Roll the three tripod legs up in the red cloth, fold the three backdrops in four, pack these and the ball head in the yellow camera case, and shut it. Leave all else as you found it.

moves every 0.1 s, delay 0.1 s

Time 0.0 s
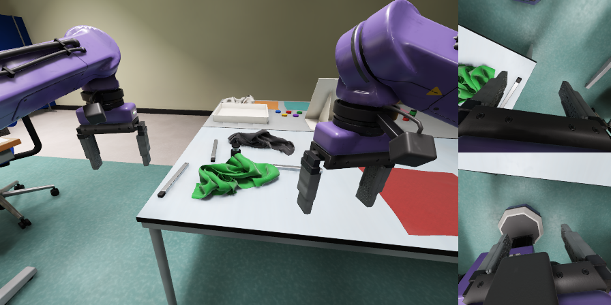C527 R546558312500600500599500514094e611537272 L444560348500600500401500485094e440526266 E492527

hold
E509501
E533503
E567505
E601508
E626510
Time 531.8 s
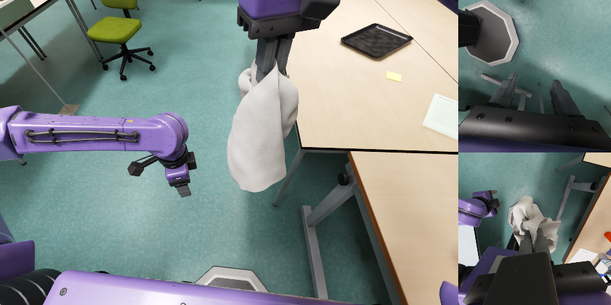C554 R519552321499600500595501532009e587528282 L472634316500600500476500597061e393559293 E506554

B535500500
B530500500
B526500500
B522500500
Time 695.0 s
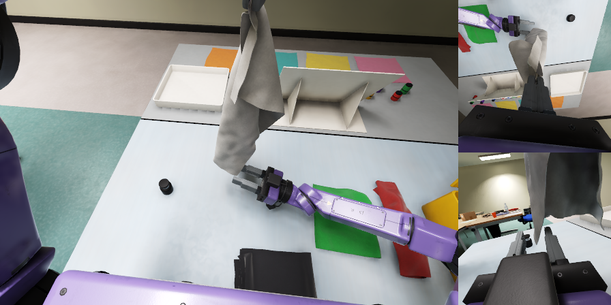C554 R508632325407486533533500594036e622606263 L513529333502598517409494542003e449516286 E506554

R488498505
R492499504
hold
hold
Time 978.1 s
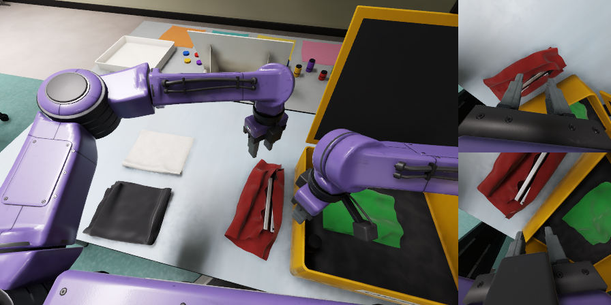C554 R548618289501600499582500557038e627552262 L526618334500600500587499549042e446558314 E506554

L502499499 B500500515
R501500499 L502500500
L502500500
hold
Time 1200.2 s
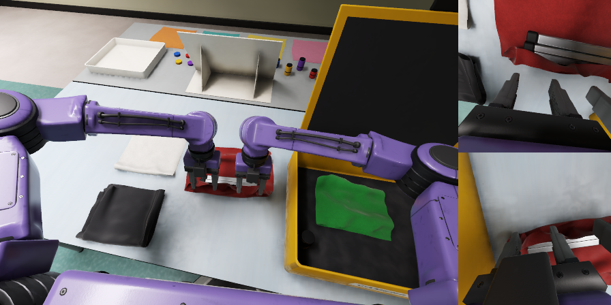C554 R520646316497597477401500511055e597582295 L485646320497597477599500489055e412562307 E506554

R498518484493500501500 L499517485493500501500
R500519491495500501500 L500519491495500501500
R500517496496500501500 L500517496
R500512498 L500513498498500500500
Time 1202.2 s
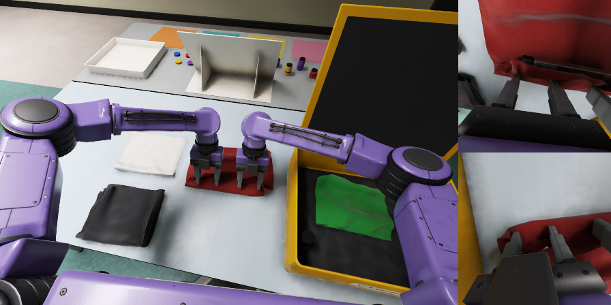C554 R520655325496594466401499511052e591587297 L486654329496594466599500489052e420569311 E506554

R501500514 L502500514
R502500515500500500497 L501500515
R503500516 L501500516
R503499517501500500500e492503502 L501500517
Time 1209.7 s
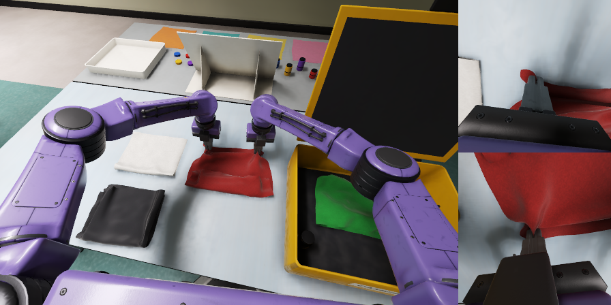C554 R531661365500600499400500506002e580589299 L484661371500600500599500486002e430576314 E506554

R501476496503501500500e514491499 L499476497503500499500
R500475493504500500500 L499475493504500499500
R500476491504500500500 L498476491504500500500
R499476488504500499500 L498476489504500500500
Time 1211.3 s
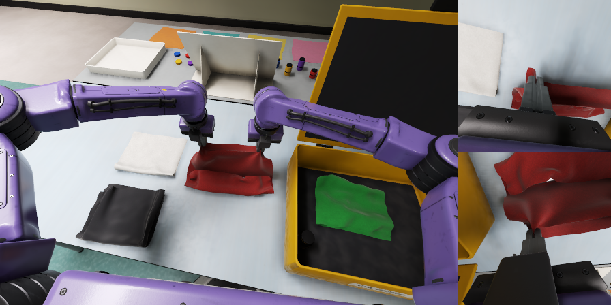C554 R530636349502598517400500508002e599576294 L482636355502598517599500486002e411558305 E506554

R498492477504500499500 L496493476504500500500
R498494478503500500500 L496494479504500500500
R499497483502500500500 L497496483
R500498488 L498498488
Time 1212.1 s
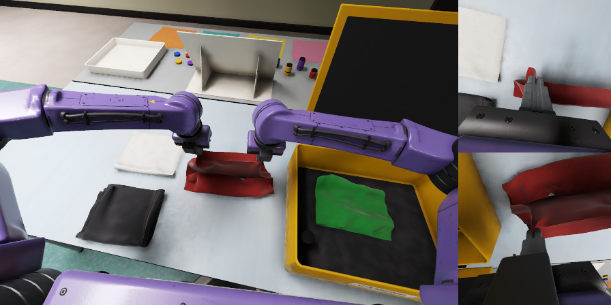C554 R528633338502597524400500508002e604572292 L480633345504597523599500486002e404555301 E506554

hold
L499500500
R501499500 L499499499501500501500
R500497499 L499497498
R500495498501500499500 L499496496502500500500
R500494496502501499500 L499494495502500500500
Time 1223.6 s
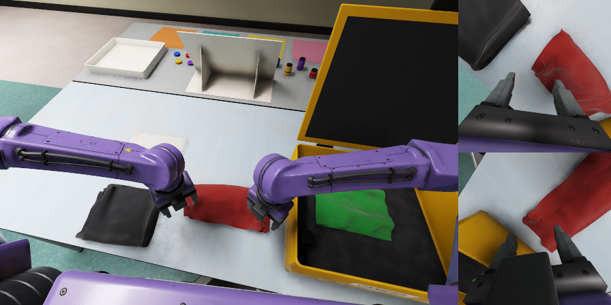C554 R527640295500600500426500568069e609569288 L470641303500600500586500551071e393556292 E506554

R501494506499479499500e501505500 L498496507500491500500
R502493506499477499500 L498495507500491500500
R502493507499477499500 L499496507500490500500
R503493507500477499500 L499495507500490500500
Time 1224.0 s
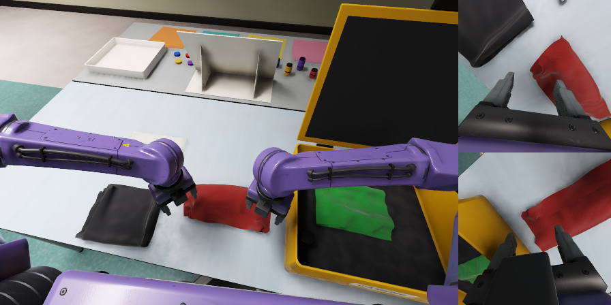C554 R528638297501600499414502552072e609570288 L470640304500600500581500558072e393555291 E506554

R502494507499477500500 L499496507500490500500
R502495507499477500500 L499496507500490500500
R502495507499477500503e502505499 L499496507500490500503
R503496507499477499500e501506500 L499497508500490500500
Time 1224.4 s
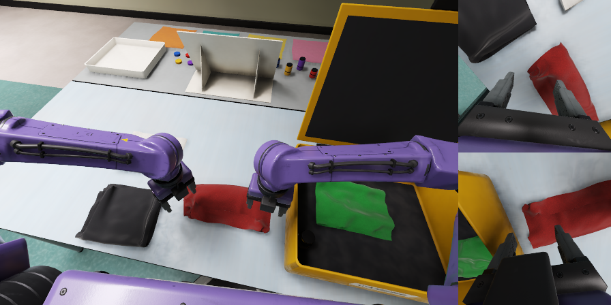C554 R528636299502600498403503525074e610570288 L469638307500600500573500568072e393553290 E506554

R503496507500477499500 L498497508500491500500
R503497507500477499500 L499497508500491500500
R502497507500476499500 L499498507500490500500
R502498507499476499500 L499498507500490500500
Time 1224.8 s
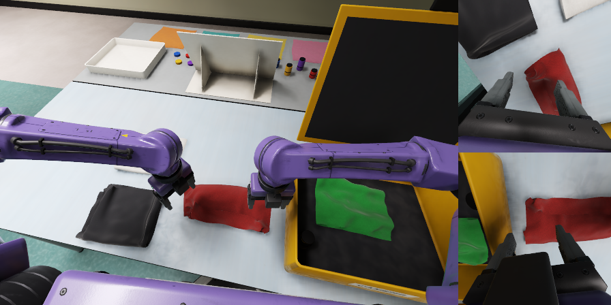C554 R529635302504600499400504498075e610572288 L469638309500600500565500576075e393553290 E506554

R503498507499476499500e500507500 L499498507500490500500
R503499507499477499500 L499499507500490500500
R503499507499477499500 L499500507500490500500
R503499507498477500500 L499500507500490500500
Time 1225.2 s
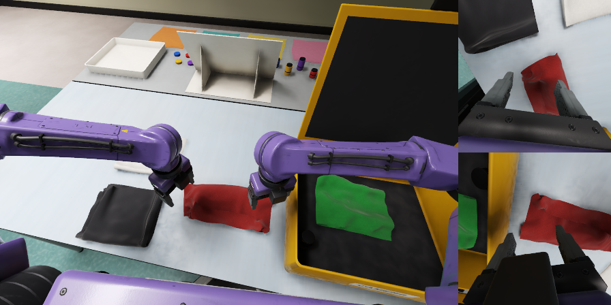C554 R530634304505600499404504472075e610574288 L468637312500600500556500583075e393552290 E506554

R503500507498477500503 L499500507500490500503
R503501507498477500500 L499500507500490500500
R504501508498477499500e500509500 L499500507500490500500e502501502
R504501508498477499500e499510500 L499500507500490500500e502501502
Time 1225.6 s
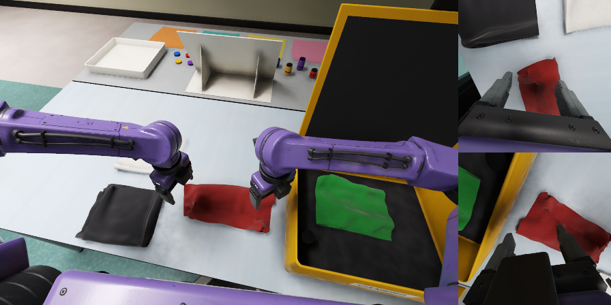C554 R531634306505600498415504448078e610575288 L468637314500600500546500589078e394551291 E506554

R504501507498477499500 L499500507500490500500e502501502
R504501507498477499500 L499500507500490500500e503500502
R504501507498477499500 L499500507500490500500
R504502507498477499500 L499500507500490500500
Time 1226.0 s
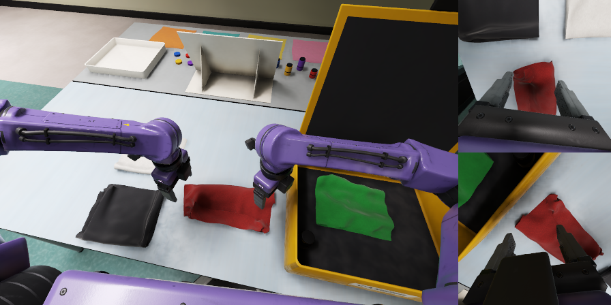C554 R533635309507600497431503427078e610579288 L468638316500600500536500593078e394551291 E506554

R504502508498477500500 L499500507500490500500
R505503508498477500500 L500500507500490500500
R505503508499477500500 L500501507500489500500
R505503507499476499500e499510499 L500501508500489500500
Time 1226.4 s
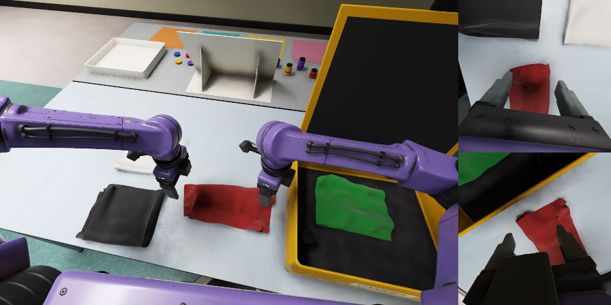C554 R534635311508600497453501412078e609581288 L468638319500600500525500597078e395551292 E506554

R505503507498477499500 L500501507500490500500
R505503507498478499500 L499501507500491500500
R504504507498481500503 L499501505500492500503
R503503505499486500500 L500501504500493500500
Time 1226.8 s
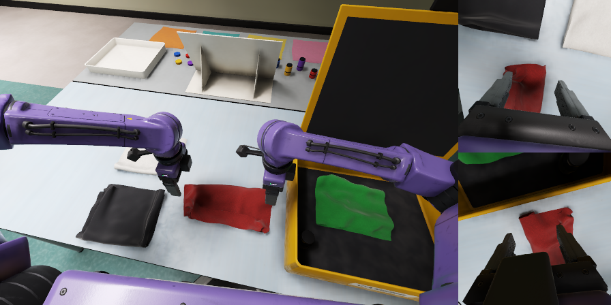C554 R536637314510599498477500403081e609584287 L467638321500600500514500599078e396550292 E506554

R502502503500490500500 L500500503
R502501502
hold
hold
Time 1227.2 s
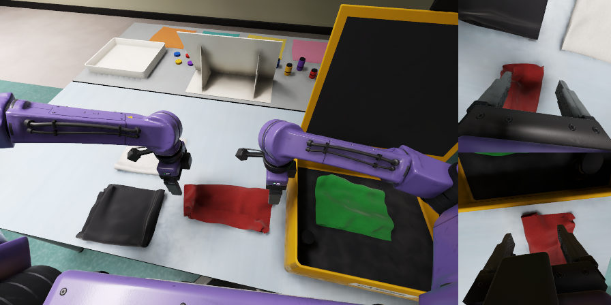C554 R536637315510599498488500401081e609585287 L467638322500600500509500600081e396550293 E506554

hold
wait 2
R500501500500500500497 L500501500500500500497
R500504500 L501503500
R500506500499500500496 L501506501500499500494
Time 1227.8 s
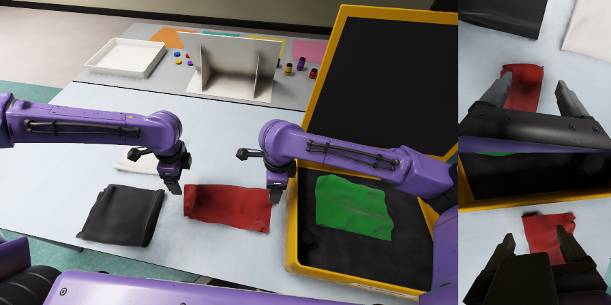C554 R536637315510599499488500401078e610585287 L467638322500600500509500600079e396550293 E506554

R501507500 L501507501
R501507501 L501507502
R501507501 L501507502
R501508501 L501507502e501506503
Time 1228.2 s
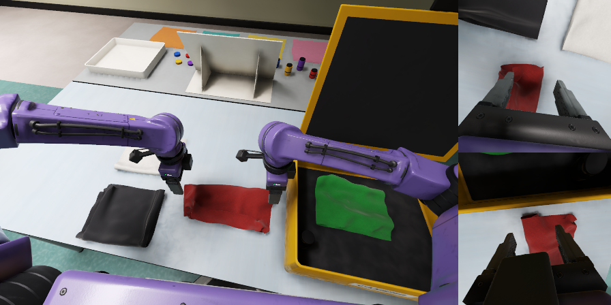C554 R537640315510599498488499401074e610586287 L468641323500600499508501600073e397550294 E506554

R501508501 L501507501
R501508501 L501507501
R501507501 L501507501
R501507501500500500494 L501507501501499500493
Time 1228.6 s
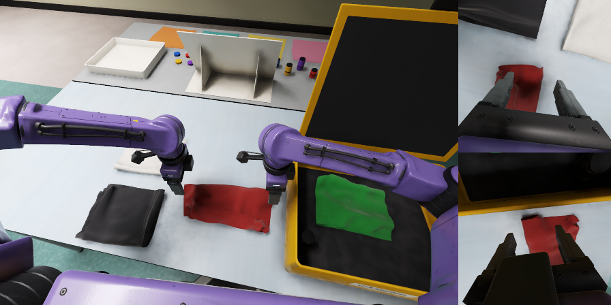C554 R537642315510599498488499401074e610588286 L468643323500600499508501600073e398552295 E506554

R501507501e499508498 L500506501
R501507501 L500506501
R501507500 L500507501
R501508500 L501507501
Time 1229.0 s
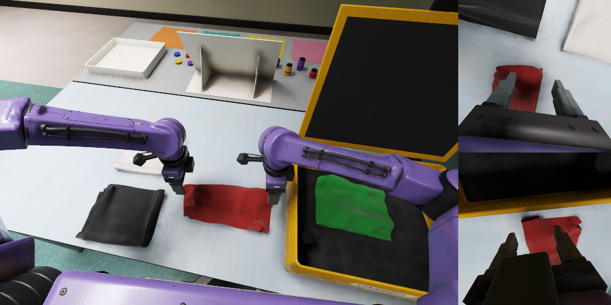C554 R537645316510599497488499401068e609590286 L468645324500600500507500600066e398552295 E506554

R501508500 L501507501
R501508501 L501507502
R501507501 L501507502
R500507501 L501507502
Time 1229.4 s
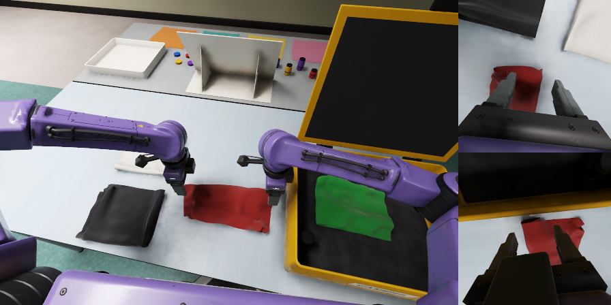C554 R538647316510599497488499401068e609592285 L468648324500600500507500600066e399553297 E506554

R500508500500500500497 L501507501500499500497
R500508500500500500497 L500507500
R501508500 L500507500
R501507500 L500507500
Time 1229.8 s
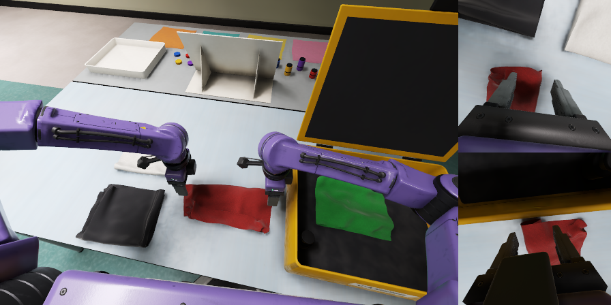C554 R538650316510599497488499401065e609593285 L469650324500600500506500600063e400554298 E506554

R501507500 L500507500
R500507500 L500507500e501506502
R500507500 L501508500e500507502
R500508500 L501507500
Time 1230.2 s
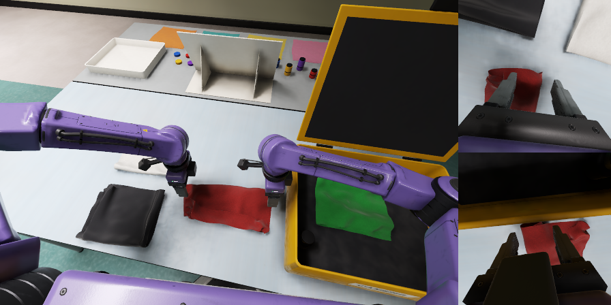C554 R538652316510599497488499401065e609594284 L469652324500600500506500600063e401555298 E506554

R500508500 L500507500
R500508500 L500507500
R500507500 L500508500
R501507500 L500508500
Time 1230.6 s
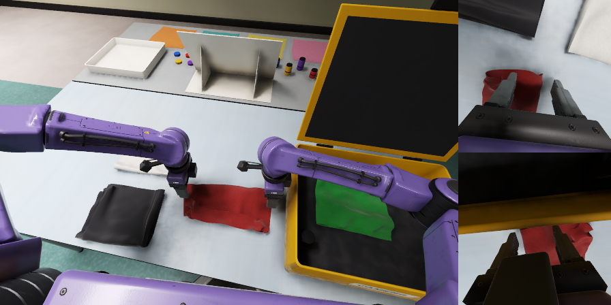C554 R538654316510599497488499401065e609595284 L469654324500600500506500600063e401557299 E506554

R501507500 L500507500
R501508500 L500507500
R500508499e498507498 L501507500
R500508499e498507498 L501508500
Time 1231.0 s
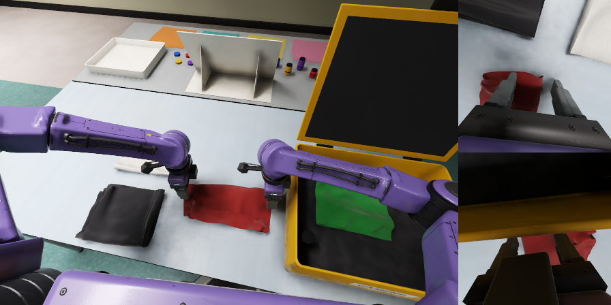C554 R538657316510599497488499401065e609596284 L469657324500600500506500600063e402558300 E506554

R500507500e498507498 L500507500
R500505500 L500506500
R500503500 L500504500
R500502500
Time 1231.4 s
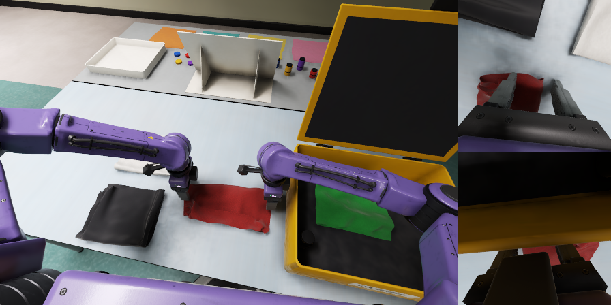C554 R538659316510599497488498401065e609599283 L469659324500600500506500600063e402559301 E506554

hold
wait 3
L500501500
R500501500
R500502500 L500502500
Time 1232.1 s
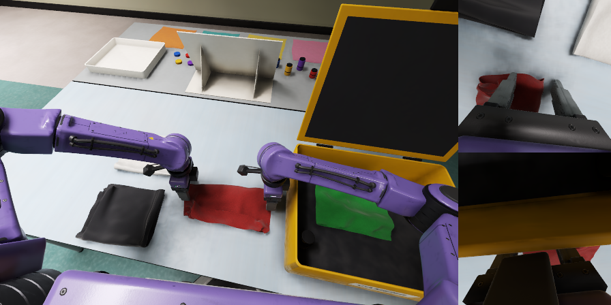C554 R538660316510599497488499401065e609599283 L469660324500600500506500600063e403559301 E506554

R500503500 L500502500
L500503500
R501502500
R501502500 L500502500
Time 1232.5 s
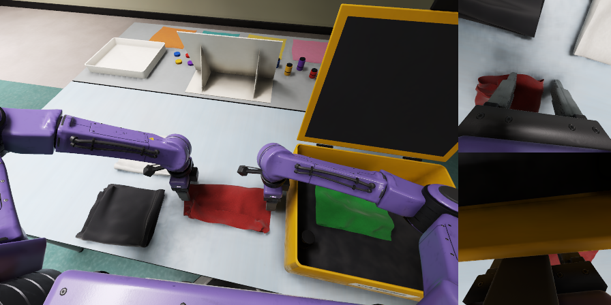C554 R538660316510599497488499401065e609599283 L469660325500600500506500600063e403559301 E506554

R501503500500500500496 L500502500500500500495
R500503499 L500502499
R500503499 L500503499
R500503499
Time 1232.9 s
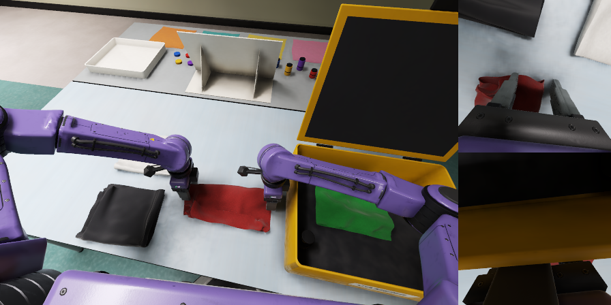C554 R538661316510599497488499401061e609600283 L469661325500600500506500600058e403560301 E506554

R500503500500500500494 L500502500500500500495
R500502500
R500502500500500499495 L500501500500500500495
R499502500
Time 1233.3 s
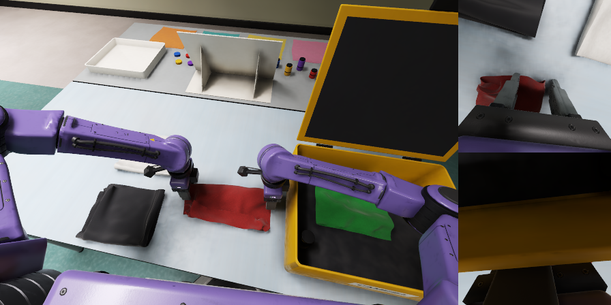C554 R538661316510599497488499401055e609600283 L469661325500600500506500600053e403560302 E506554

R499502501500500500494 L500502500500500500494
hold
R500502501500500500495 L500502500501500500495
L501501500
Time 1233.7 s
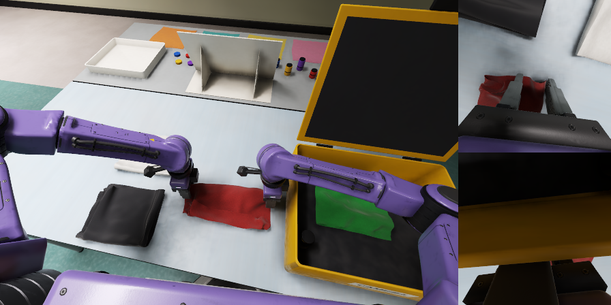C554 R538661316510599497488498401044e608599283 L469661324500600500506500600042e403560302 E506554

R500502500501500499497
L500502500
R500502500501500500497 L500502500500500501495
R500503501500500500500
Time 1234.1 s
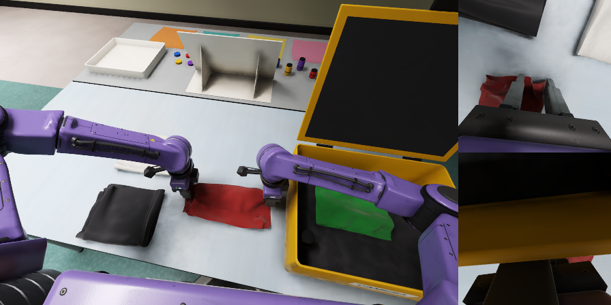C554 R538661316510599498488499401036e608599283 L469661324500600500506500600037e403560302 E506554

R499502501 L500501500
R499502501500500500497
L500502500
hold
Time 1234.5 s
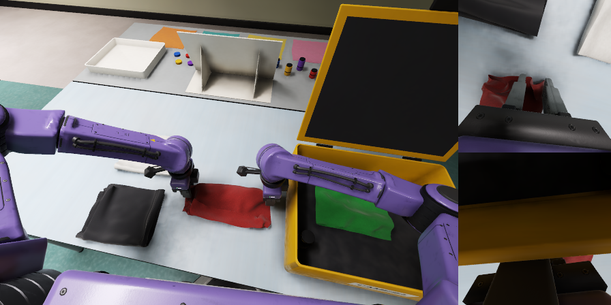C554 R538661317510599497488499401031e608599283 L469661324500600500506500600032e404559302 E506554

hold
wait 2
R500502500500500500503
hold
hold
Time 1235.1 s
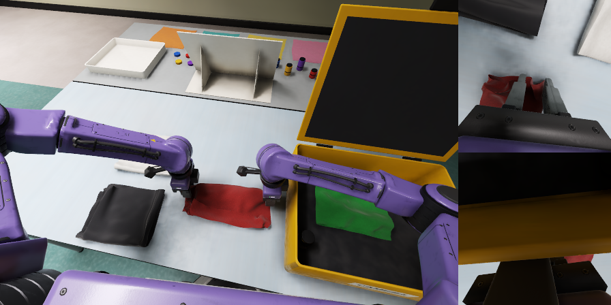C554 R538661317510599498488499401034e608599283 L469661324500600500506500600032e404559302 E506554

R500502500500500500497
hold
L500501501
hold
L500502501
hold
R500503500500500499503
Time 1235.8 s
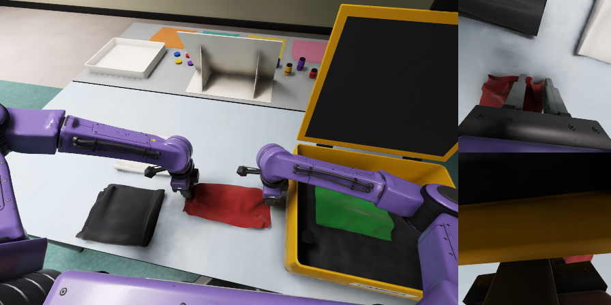C554 R538661317510599497489499401031e608599283 L470661324500600500506500600033e404559302 E506554

hold
R500502500500500500497
hold
hold
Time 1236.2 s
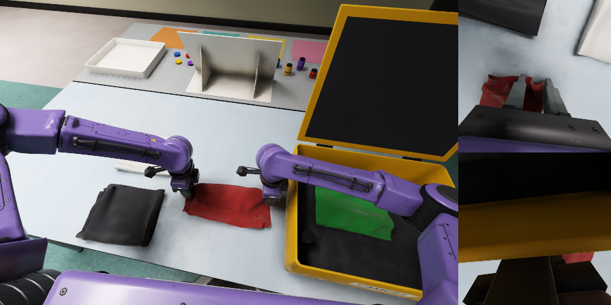C554 R538661317510599497488499401031e608599284 L470661324500600500506500600033e404559302 E506554

hold
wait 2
R501502500500500499503
hold
R500502500500500500497
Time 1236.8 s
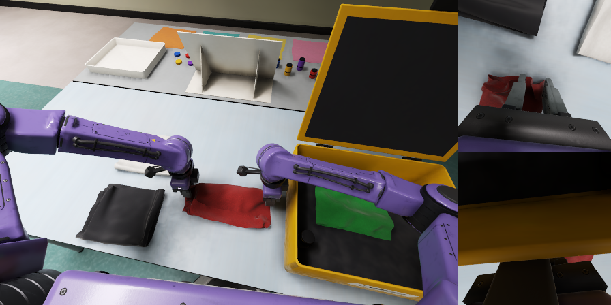C554 R538661317510599497488499401034e608599283 L470661324500600500507500600033e404559302 E506554

L500501500
hold
hold
L499502501
hold
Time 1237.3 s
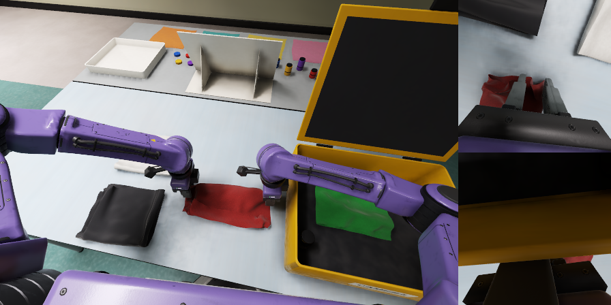C554 R538661316510599497488498401031e608599283 L470661324500600500506500600033e404559302 E506554

hold
R500502500500500499503
hold
R500502500500500499497 L500502500
hold
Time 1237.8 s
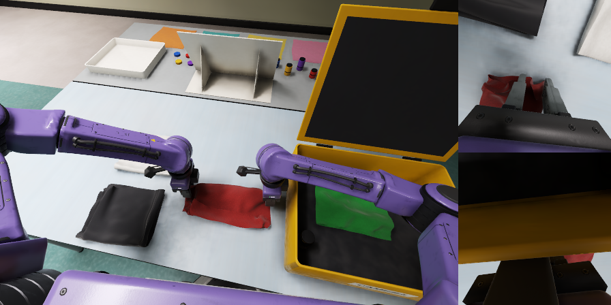C554 R538661316510599497488498401032e608599284 L469661324500600500506500600033e404559302 E506554

hold
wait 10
R500501501500500500496 L500501501500500500495
L500502500
R500502501 L500502500500500500497
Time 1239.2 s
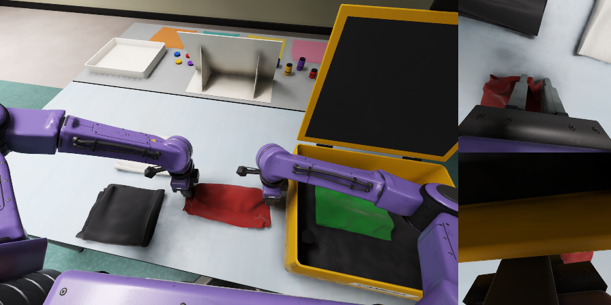C554 R538661316511599497488498401027e608599284 L470661324500600500506500600027e404559302 E506554

hold
R500502500501500500495 L499502500500500500497
hold
R500502501501500500497 L500502500500500500497
